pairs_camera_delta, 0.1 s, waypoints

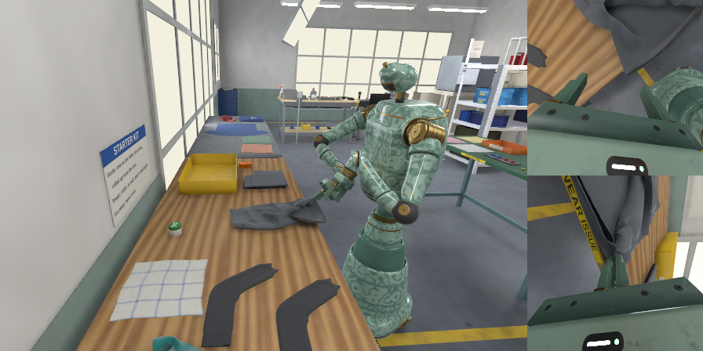R 270 128 1540, -83 54 13, -55 -76 -33, 4. L 310 104 1285, -47 84 28, 67 13 73, 94. Base. Camera 1518, 2 -93 -36

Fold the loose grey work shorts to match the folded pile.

R: position x=+0 y=+0 z=+0 rotation rx=+0.0 ry=-0.1 rz=+0.1 grip=-3 | L: position x=-7 y=-10 z=-3 rotation rx=+1.9 ry=-4.7 rz=-4.4 grip=+2 | base forward=+0 left=+0 turn_left=+0.0
